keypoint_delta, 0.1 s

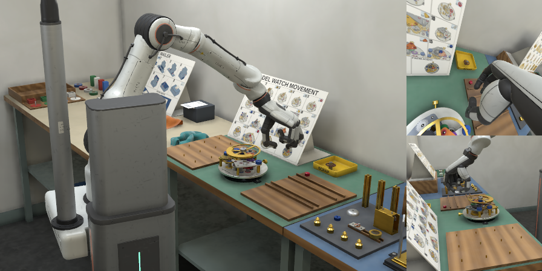R 278 766 1996, -2 100 -1, 100 2 -5, 14, tips 25 42 154, 24 92 156, 9 62 105, -14 57 93, -30 55 84. Base. Camera 872, 0 34 94, 100 0 0

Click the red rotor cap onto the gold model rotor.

R529517495509500506498498495t500500500i500500500m500500500r500500500l500500500
